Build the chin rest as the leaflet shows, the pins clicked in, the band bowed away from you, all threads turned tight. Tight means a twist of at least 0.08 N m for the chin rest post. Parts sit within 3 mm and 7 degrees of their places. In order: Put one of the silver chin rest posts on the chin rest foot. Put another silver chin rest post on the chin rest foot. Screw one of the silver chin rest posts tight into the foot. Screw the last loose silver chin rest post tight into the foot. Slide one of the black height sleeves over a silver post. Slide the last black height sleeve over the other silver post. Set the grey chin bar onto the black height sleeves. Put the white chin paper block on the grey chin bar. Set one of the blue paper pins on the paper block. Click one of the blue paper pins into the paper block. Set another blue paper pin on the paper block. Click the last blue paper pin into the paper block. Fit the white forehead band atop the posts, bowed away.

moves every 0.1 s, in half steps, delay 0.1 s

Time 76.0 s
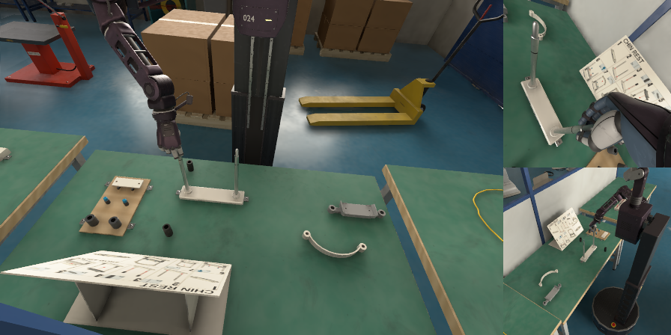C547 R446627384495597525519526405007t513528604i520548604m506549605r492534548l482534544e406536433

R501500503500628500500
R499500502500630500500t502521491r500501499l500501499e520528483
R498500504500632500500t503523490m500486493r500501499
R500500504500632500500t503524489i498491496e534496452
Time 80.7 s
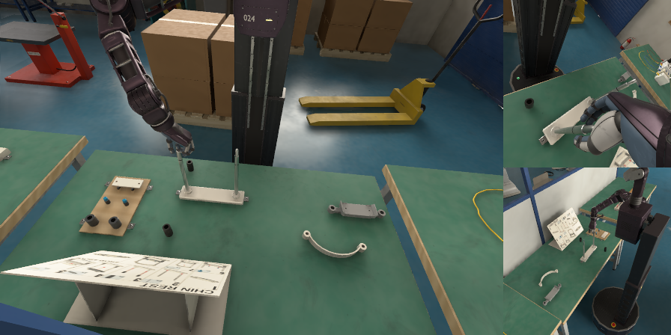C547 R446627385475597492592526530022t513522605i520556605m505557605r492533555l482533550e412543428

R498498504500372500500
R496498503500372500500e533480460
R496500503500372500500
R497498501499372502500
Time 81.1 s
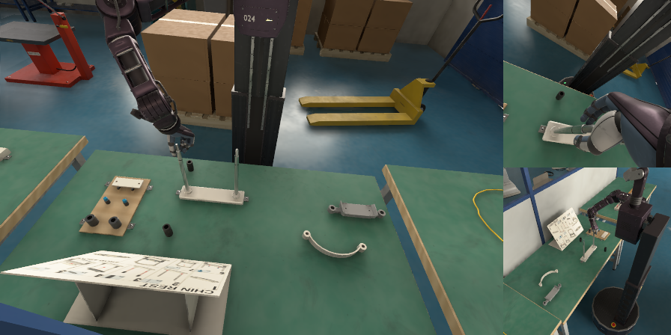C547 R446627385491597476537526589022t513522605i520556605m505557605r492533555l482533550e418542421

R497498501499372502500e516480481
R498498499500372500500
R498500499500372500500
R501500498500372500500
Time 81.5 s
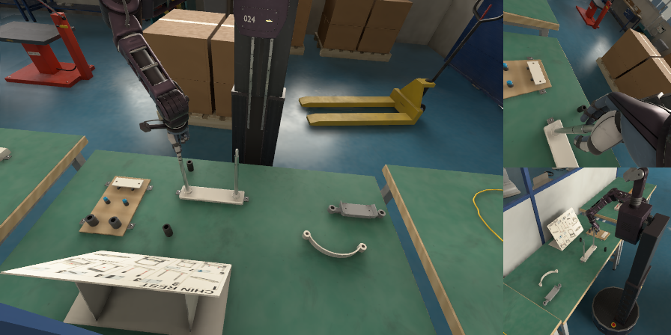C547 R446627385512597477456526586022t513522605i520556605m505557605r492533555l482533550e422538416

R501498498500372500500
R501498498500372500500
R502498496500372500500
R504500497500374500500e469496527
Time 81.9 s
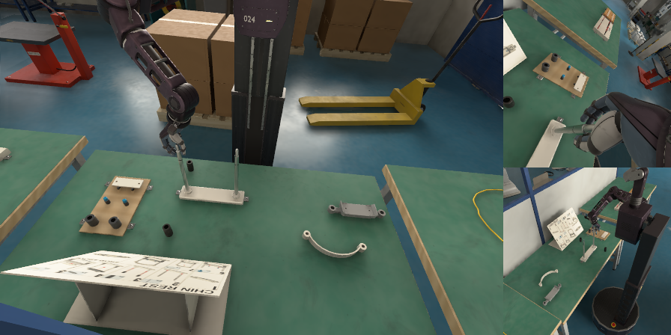C547 R446627385526597494406526521022t513522605i520556605m505557605r492533555l482533550e421535416

R504500497500374500500e456514545
R503500499500372500500e451522554
R503498499498372499500e452518557
R505498498498372499500e459512551
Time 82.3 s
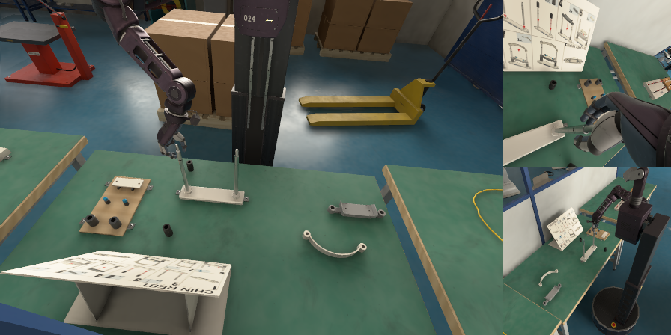C547 R446627384521596516422527443022t513522605i520556605m505557605r492533555l482533550e414535423

R507498499498374499500e467508544
R506500501500374500500e474498534
R506500501500372500500e485488517
R506498501498378499500
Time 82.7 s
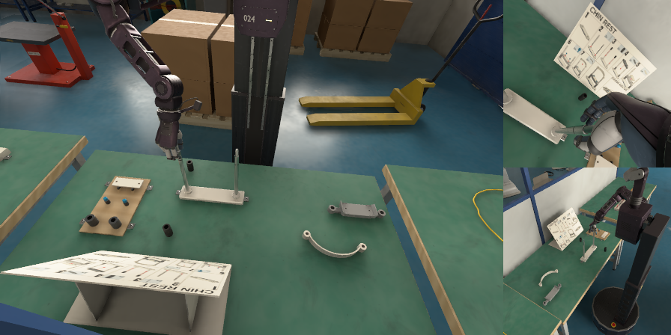C547 R446627385502596527493527404022t513522605i520556605m505557605r492533555l482533550e407537431

R504498500498414499500
R503498499498460499500
R502500501500490500500
hold
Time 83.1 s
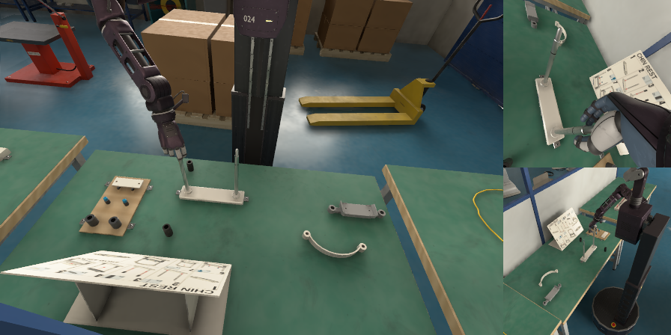C547 R446627384488597522548526416022t513522605i520556605m505557605r492533555l482533550e408532429

hold
hold
Rt500504500i500498500m500497500
Rt500505500i500496500m500495500
Rt500505500m500495500
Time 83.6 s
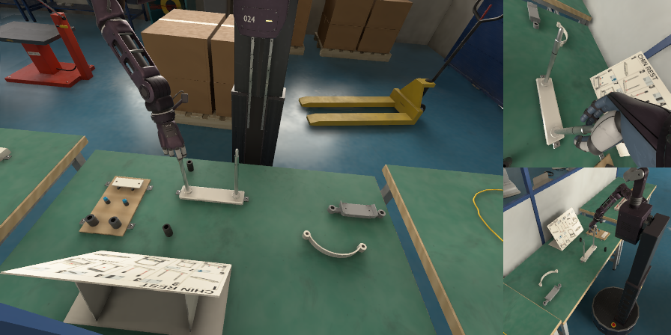C547 R446627384488597522548526416021t513523605i520556605m505556605r492533555l482533550e408532429

Rt500505500i500496500m500495500
Rt500504500i500496500m500496500
Rt500499500i500496500
Rt501513495i499496498m500495497
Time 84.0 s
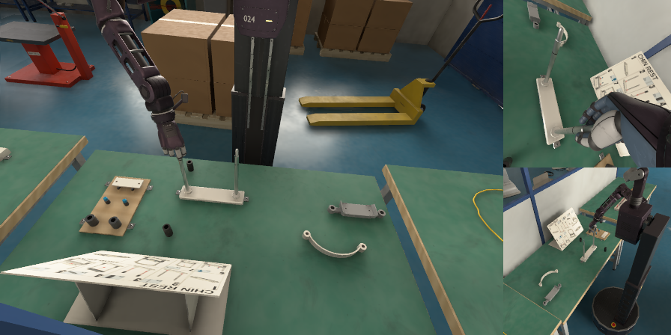C547 R446627385488597522548526416011t513527605i520551605m505550605r492533555l482533550e408532429

Rt503528487i498490495m499488493r500500498l500500498
Rt505535481i498486494m499484491
Rt505537478i498485493m499482489r500500497l501500498
Rt504534480i498487494m500483490l501501498
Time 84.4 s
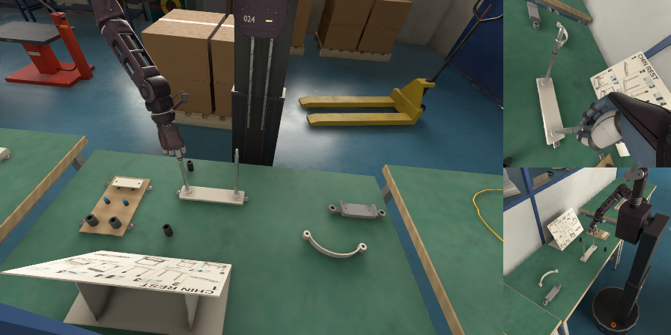C547 R446627385488597522548526416006t513530604i519548604m504549605r492533554l482533548e408532430

Rt504534479i496484492m502492495r500500498
Rt502530483i495485493m501494497r500500498l500500498
Rt500527486i495488495m500496498r500500498l500500498
Rt499522489i495491496m500499500r500500498
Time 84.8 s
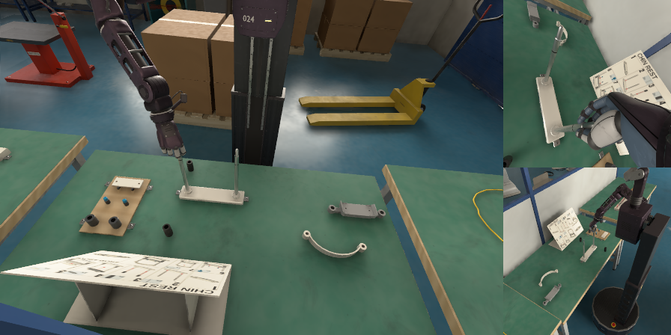C547 R445627385487597522548526416001t516532603i523549604m505543602r492533551l483534546e407532430

R510498498500516500500t498518492i497492497m500501501r500500498l500500498
R508498497500540500500t497515493i497492497m501503501r500501498
R506498496500574500500t497514494l500501499
R504498497500604500500t497515494i497490497l500501499
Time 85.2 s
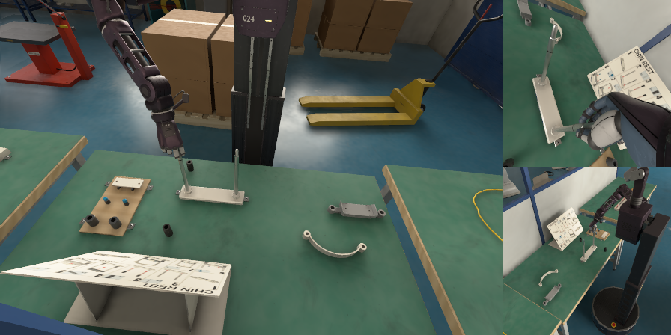C547 R445627385490597524538526411002t515532603i521551604m504543602r492533549l482534544e407534431

R504498497500624500500t498519492i497487495m501501501r499501499e502538510
R502498496498630499500t499524488i497484493m500498499
R502500496497632501500t498523488
R502500496500630500500t498522489i496485494m501499500r500501499e527524473
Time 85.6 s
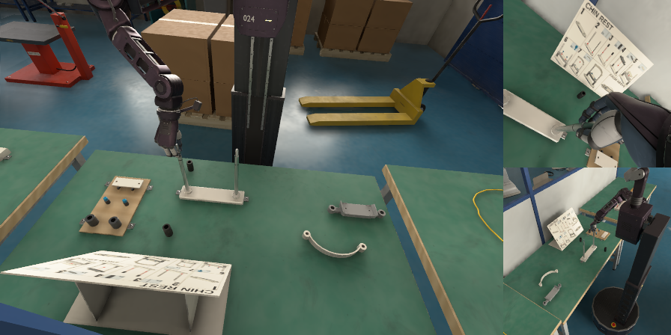C547 R446627385509596525468526409002t515532603i521551604m504544602r492535548l482535543e407541433

R501500498500630500500t499521490i495487495e537498451
R501500498500630500500e546468433
R500500500499630502500t499520490i496489495m501499500r500501500e549458432
R500500500502630501500t498519491i497489496m501501501e546460442
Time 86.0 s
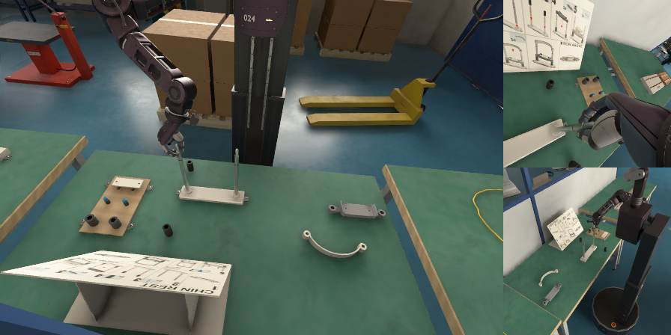C547 R446627385525596509410527466002t514532603i521551605m504544602r492535547l482535543e413542425

R499500502502630501500t497518492e538476458
R499500502500630500500t497519491i497488495e530484470
R501500503499630502500i497487495
R501500503501630503500e509510495
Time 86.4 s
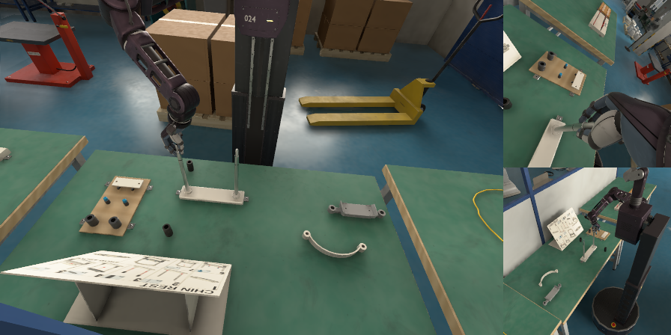C547 R447627385524596488416527547003t514532603i521551605m504544603r492536547l482535543e421537416

R502500505502632501500i496486495
R502500505500632500500t497520491i496485494m501500501
R504500506500630500500
R505500504500630500500i497487495m501501501
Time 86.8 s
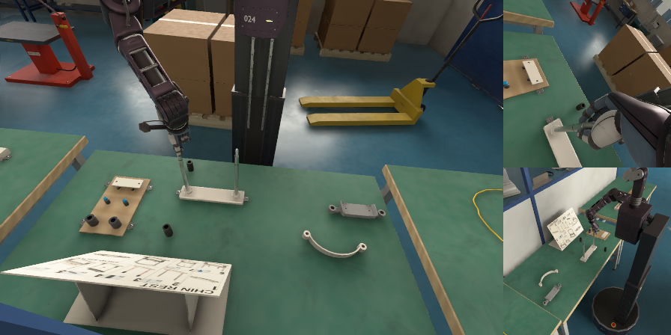C547 R446627384506597475480526595003t514532603i520551605m504544603r492536547l482535543e421539417

R505500504500630500500t497519491i497488495m501502501
R507500504500630500500t496518492i497489496m501503502
R507500504502630501500t496516493
R507500504500630500500
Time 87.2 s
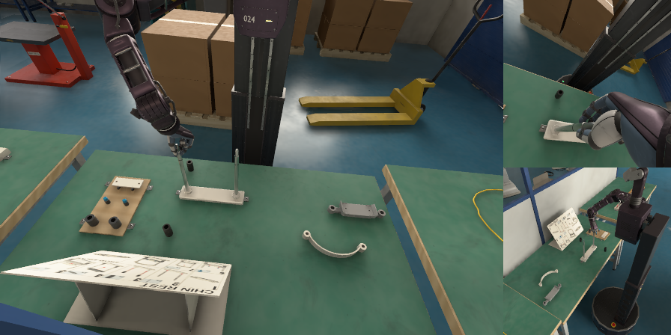C547 R446627384484596479559526576003t514532604i521551604m504544603r492536547l482535543e416542422

R506500501500632500500m501504502
R506500501500630500500
R506500501501624498500e473478527
R506500501499616497500
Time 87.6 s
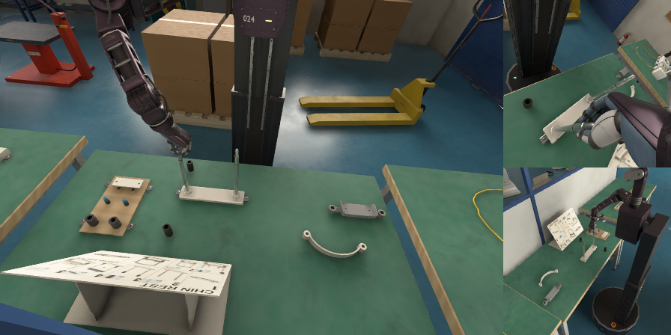C547 R446627384473596499596527504003t514532604i520551605m504544603r492536547l482535543e410541429

R506500501499592497500t496517492i497486494
R508500502501552498500t497518491m501502502
R508500502501518498500t498520491i497486494
Rt500523489i497485493m501501501
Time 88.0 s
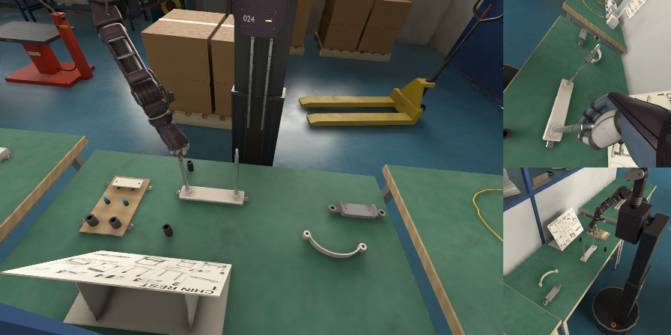C547 R446627384478597513582526448004t511531604i520550604m504544603r492536547l482535543e407537431

Rt501525487i497484493m501500501
Rt500521491i498487495
Rt500508497i499495498m500500501
Rt500499500i500501500m500501500
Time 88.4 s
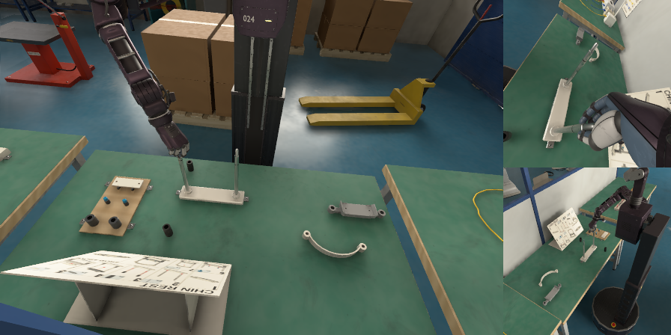C547 R446627384479597514581525447003t511531604i520550604m504544602r492536547l482535543e407537431

Rt500497500i500503500m500503500
Rt500496499i500505500m500506500
Rt500494500i500508501m500511502r500500502l500499502
Rt501494500i500504501m501513503r500500503l500499504
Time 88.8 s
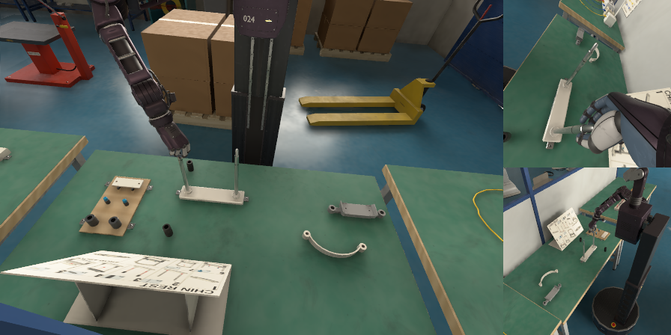C547 R446627384479597514581525447012t512526604i520554604m504547602r492536547l482535543e407537431

Ri500501501m501508503r500499503l500498504
Rt501499500m501503501r500498505l500500502
Rr500499503l501499502
R502498501499498502500r500500503l501499502
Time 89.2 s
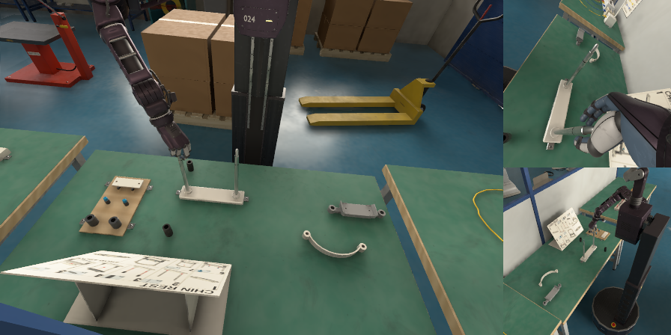C547 R446627385479597514581525447023t513521604i520556605m505557605r492534552l482533547e407537431

R504498502499482502500r500500502
R504498502500460500500l500500501
R503500504502428501500l500500501
R502500505500402500500r500499501
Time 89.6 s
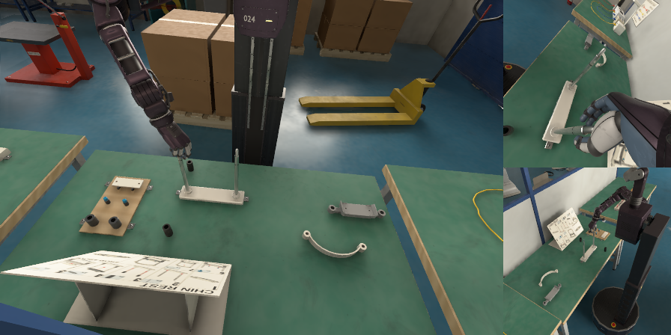C547 R446627385476597510589526462022t513522604i520556605m505557605r492534554l482532549e408537431

R504500506500384500500l500501501
R502498505500380500500
R503498504500378500500
R500498504500378500500
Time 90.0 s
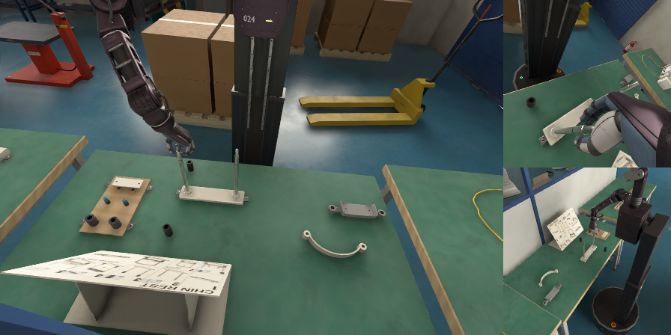C547 R446627385476597491590526534022t513522604i520556605m505557605r492534555l482533550e411541427

R500500504500380500500
R498500504500380500500
R498500504500380500500e527488471
R499498502499378502500e529474468
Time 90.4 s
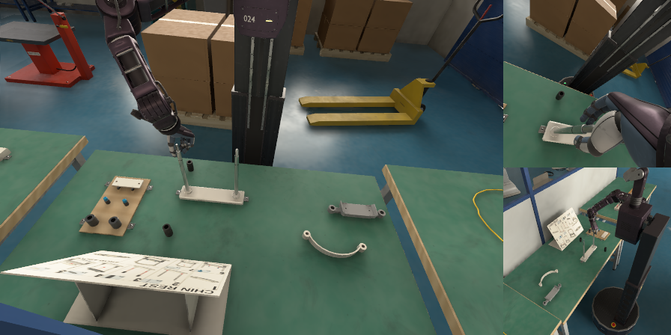C547 R446627385490597477538525589022t513522604i520556605m505557605r492533555l482533550e417542421

R498498499499380502500
R498498499500380500500e519474478
R497500501500380500500
R498498499500382500500
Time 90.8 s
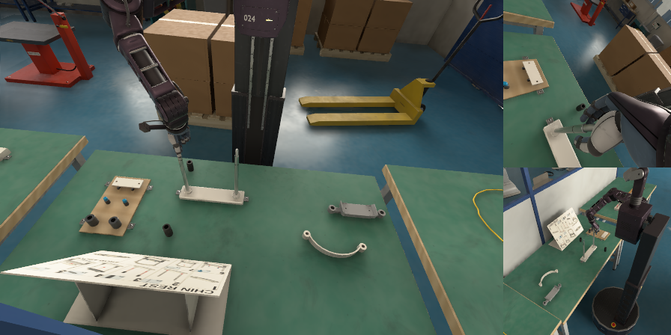C547 R446627385511597476461526588022t513522604i520556605m505557605r492533555l482533550e422538416

R498498499500380500500
R501498498500380500500
R502498496500380500500
R504500497500382500500e480488515
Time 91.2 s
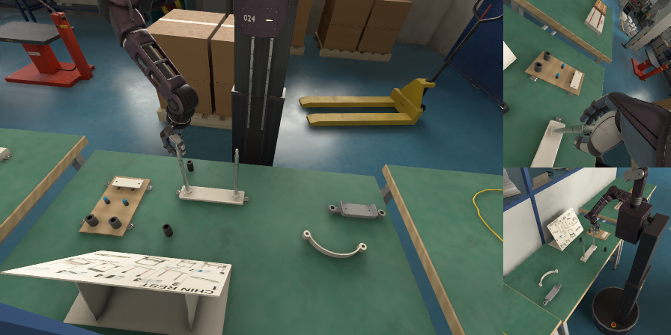C547 R446627385525597491409526533022t513522604i520556605m505557605r492533555l482533550e422534415

R504500497500380500500e465504530
R503500499500380500500e452524548
R503498499500382500500e448528557
R504498497498382499500e454518553
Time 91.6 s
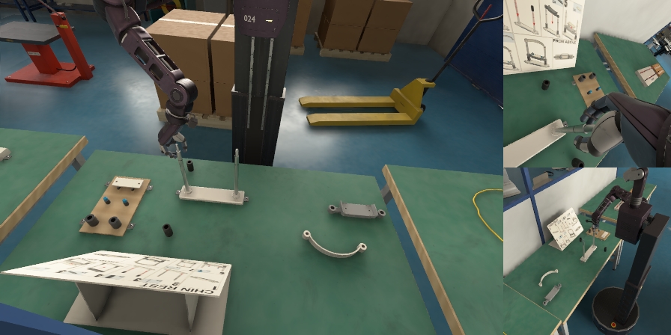C547 R446627385523596512414526457022t513522604i520556605m505557605r492533555l482533550e417534420

R505498498498380499500e462508546
R505498498498384499500e468508542
R504500500499420502500
R502500501
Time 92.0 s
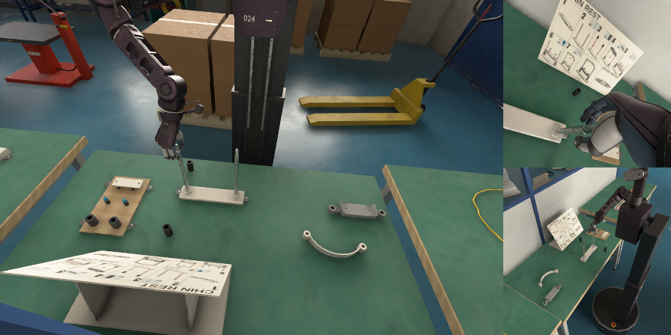C547 R446627384508596525469526408022t513522604i520556605m505557605r492533555l482533550e409537429

hold
hold
Rt500503500i500495500m500496500
Rt500509500
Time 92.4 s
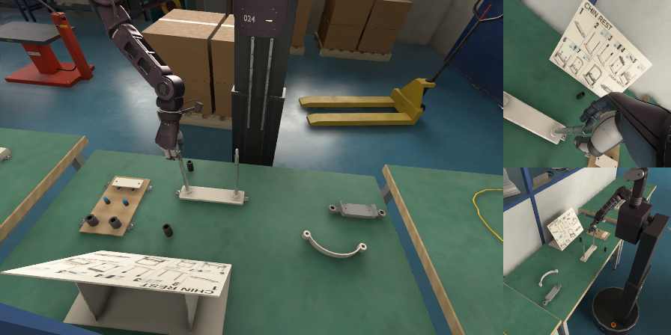C547 R446627384506597525476526406022t513522604i520556605m505557605r492533555l482533550e408537430

Rt500504501i500495500m500496500
Rt500503500i500496500m500495500
Rt500499500i500498500m500498500
Rt501511496i499494498m500495498r500500499l500500499
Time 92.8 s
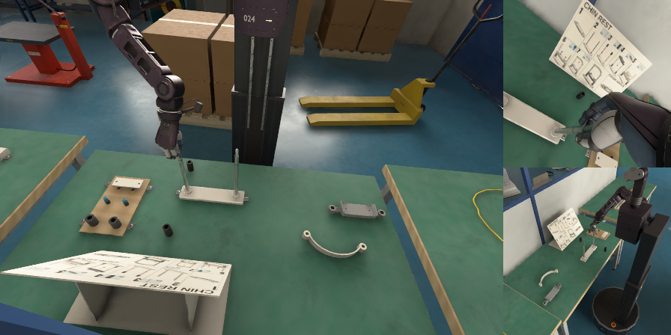C547 R446627385506597525476526406011t513527604i520550606m505551605r492533555l482533550e408537430

Rt503526489i498487495m499489494r500500498l500500498
Rt504530486i497485494m499486493r500500497
R502498501i497487494m499486493l501500498
Rt503528486m500485492r500500498l501501498
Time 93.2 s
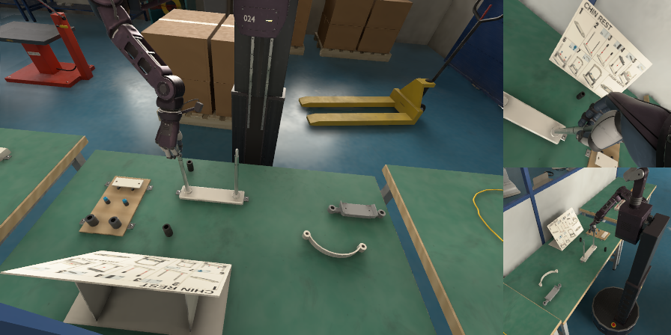C547 R446627384506597525476526406006t513530604i519546604m505551605r492533553l482533548e408537430

Rt503526488i498490495m500486493r500500498
Rt502524489i499490496m499487494r500500498l500500498
R502498501501498498500t502522491i499492497m498488495r500500498l500500498
Rt502522490m499488494r500500498
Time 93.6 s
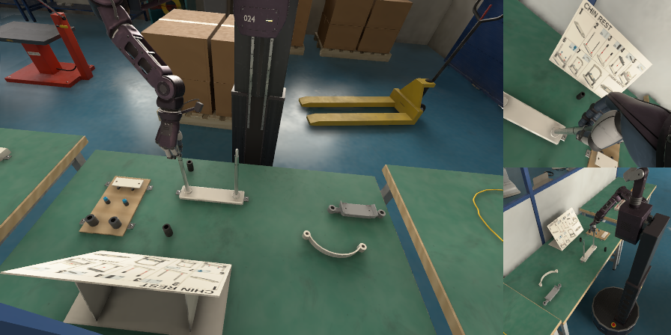C547 R446627384506597525476526406006t513530604i520545604m505551605r492533551l482534546e408537430

R499500502500502500500t502522490m500487494r500500498l500500498
R500500500500520500500t500516494i499496499m499490496r500501498
R499500502500544500500m499490495l500501498
R497500501500578500500t501517493i499496498m499489495
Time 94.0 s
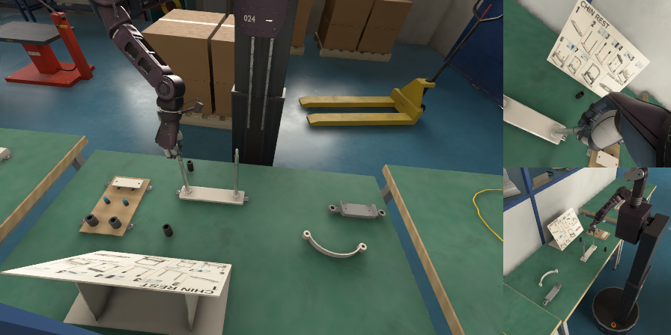C547 R446627384508597524469526408006t513530604i520546605m505551605r492534548l482534544e408537430

R496500503502606501500t501518493i499495498r499501499
R497500505502624501500t500515495i499497499m500491496e525524477
R499500506502628501500t501518493i498495498m500490495e537498456
R501500507500628500500t501519492m500489495r500501499e542474445
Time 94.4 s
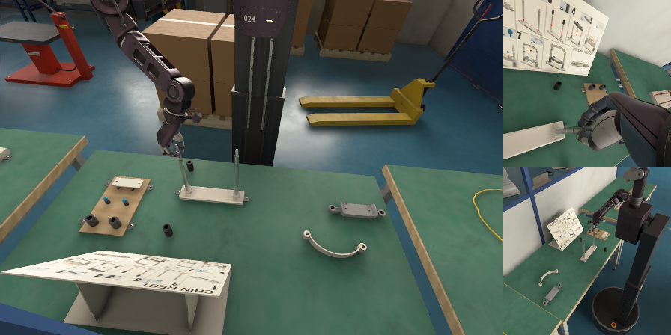C547 R446627384522597513417526451006t513530604i520546605m504551605r491535547l482535543e411542428

R501500507500628500500t501518493e545466444
R502500510500626500500e539474457
R505500509500626500500t501520491i499494497m501488494r500501500e530484470
R506500510500628500500e523498480
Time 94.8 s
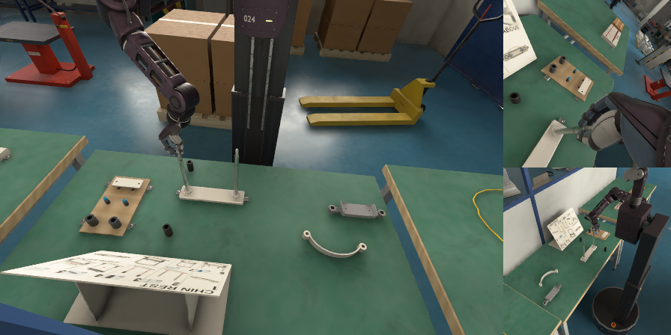C547 R446627384524597492408526531006t512530604i519546604m504551605r492536547l482535543e419537418

R506500510500628500500i499495498e514500489
R509500509501628498500t506522490m498486493e506508496
R512498508499628497500t509523490m497485493
R513498506499628497500
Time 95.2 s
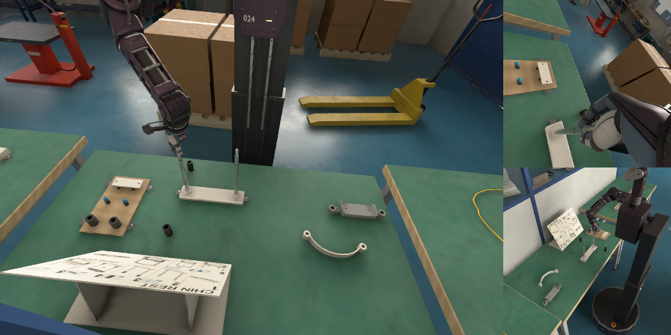C547 R445627384509597476464525590004t506531603i519543603m506553605r492536547l482535543e423537415

R513498506498622499500t512521491i499498499m499483492
R513498504498584499500
R512498503499538497500t515519492i500501500m501484492
Rt516518493i500502501
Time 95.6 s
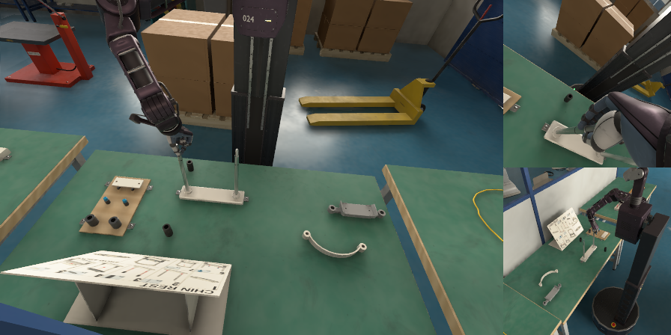C547 R445628385491597476528525592001t504533602i519541603m504553605r492536547l482535543e420540418

Rt517517494m500487495
Rt517516494i499503501m498486494
Rt510509498i500501500m498492497
Rt501501500i500500499m501499500
Rt500498500i500502500m501502500
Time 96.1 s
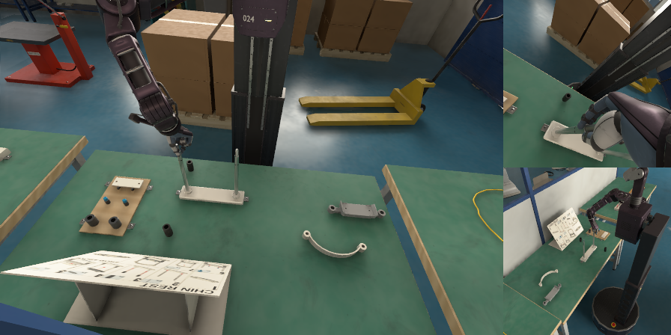C547 R445627385492597477530525592002t504533602i519541603m506553605r492536547l482535543e420540418

Rt500496500i500504500m501504500
Rt503491500i501512501m500508499r500500501l500500501
R512496503t507490501i502516502r500499504l500499503
Rt507492502i501518503m499501500r500497504l500498505
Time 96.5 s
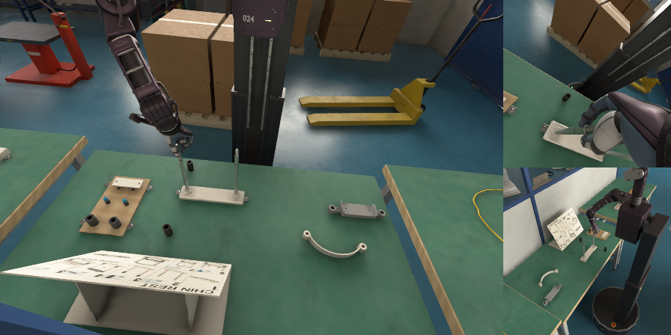C547 R446627385492597476531525592015t505526603i520548603m507559605r492536547l482535543e420540418

Rt506497502i499509502m499497501r500499504l500499503
Ri499502501r500501503
Ri499498500m499498500r500500503l500500501
R499500502496498494500t501500500r500500502
